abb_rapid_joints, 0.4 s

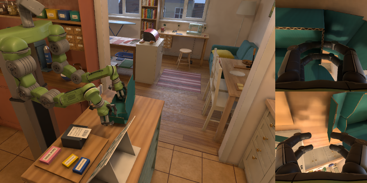R joints 10 -3 74 47 64 -124 -47, 606 -206 111, 34 29 -89, 0 95 31, 45, tips 19 -31 131, 18 30 130, -18 30 130, -18 -30 131. L joints -6 -10 63 62 32 -109 -49, 603 150 44, 43 0 -90, 0 100 0, 0, tips 19 8 130, 18 -6 129, -18 -5 128, -18 6 128. Torso joints 723. Base. Camera 883 -1007 808, -13 85 -51, 98 17 3
T_ROB_R: MoveAbsJ [10.3,-2.7,74.1,47.1,63.9,-124.5,-46.5], vmax, fine, tool0;
T_ROB_R: g_MoveTo 44.6;
T_ROB_R: Set_thumb [18.8,-30.5,130.5];
T_ROB_R: Set_index [18.4,30.1,130.5];
T_ROB_R: Set_middle [-18.4,30.1,130.3];
T_ROB_R: Set_ring [-18.4,-30.1,130.5];
T_ROB_L: MoveAbsJ [-6.4,-10.2,63.5,62.0,32.4,-109.3,-49.0], vmax, fine, tool0;
T_ROB_L: g_MoveTo 0.0;
T_ROB_L: Set_thumb [19.3,8.0,129.7];
T_ROB_L: Set_index [18.4,-6.1,129.0];
T_ROB_L: Set_middle [-18.4,-5.0,128.3];
T_ROB_L: Set_ring [-18.4,5.5,127.9];
Set_torso [722.8];
Set_base [0.0,0.0,0.0];

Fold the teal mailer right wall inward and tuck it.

T_ROB_R: MoveAbsJ [11.0,-2.5,72.8,47.2,64.3,-122.7,-47.8], vmax, fine, tool0;
T_ROB_R: Set_thumb [18.8,-30.6,130.5];
T_ROB_R: Set_index [18.4,30.0,130.4];
T_ROB_R: Set_middle [-18.4,30.3,130.2];
T_ROB_R: Set_ring [-18.4,-30.7,130.7];
T_ROB_L: MoveAbsJ [-6.4,-9.6,62.1,60.9,32.1,-108.3,-49.4], vmax, fine, tool0;
T_ROB_L: g_MoveTo 0.1;
T_ROB_L: Set_thumb [18.8,-8.9,116.8];
T_ROB_L: Set_index [18.4,17.6,111.6];
T_ROB_L: Set_middle [-18.4,18.7,110.3];
T_ROB_L: Set_ring [-18.4,-17.8,110.9];
Set_torso [721.8];
